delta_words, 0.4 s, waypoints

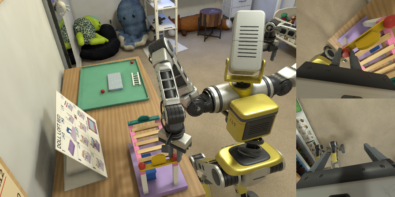R 625 692 1234, 0 100 0, 97 0 26, 110. L 47 708 574, 1 100 0, -79 0 61, 25. Base. Camera 913, -5 60 80, 100 8 0

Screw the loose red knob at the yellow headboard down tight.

R right 0 L cw 52 close 25
